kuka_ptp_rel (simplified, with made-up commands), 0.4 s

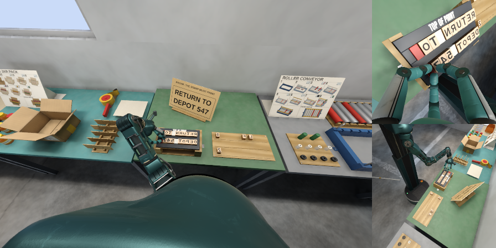R joints -54 27 102 -28 -105 168, 403 255 934, 11 -51 -85, -75 -61 27, 12, tips 0 -14 152, 12 7 152, -12 7 152. Torso joints 668. Base. Camera 101 20 1554, 57 16 -81, 27 -96 0

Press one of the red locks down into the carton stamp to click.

PTP_REL {A1 0.12, A2 -0.58, A3 -1.46, A4 0.30, A5 1.74, A6 0.86}
GRIP(13.6)
SET_thumb({thumb_x 0.0, thumb_y -1.1, thumb_z 1.0})
